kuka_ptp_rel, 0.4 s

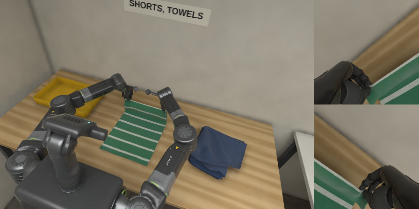R joints 103 15 -103 54 80 -60 43, 702 -107 126, -7 0 -100, 100 1 -7, 0, tips 15 49 121, 26 57 125, 4 59 126, -13 52 122, -27 53 109. L joints 92 19 -78 57 61 -71 39, 700 132 125, -7 0 -100, -100 0 7, 0, tips 14 -47 121, 20 -60 126, 4 -57 125, -12 -51 122, -28 -54 109. Torso joints 234. Base. Camera -166 -300 1010, 70 19 -69, 33 -94 8

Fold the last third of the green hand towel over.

R: PTP_REL {A1 -0.74, A2 -1.23, A3 0.73, A4 -3.15, A5 0.67, A6 0.05, A7 -2.18}
L: PTP_REL {A1 0.08, A2 -1.41, A3 0.19, A4 -2.98, A5 0.08, A6 0.50, A7 -1.25}
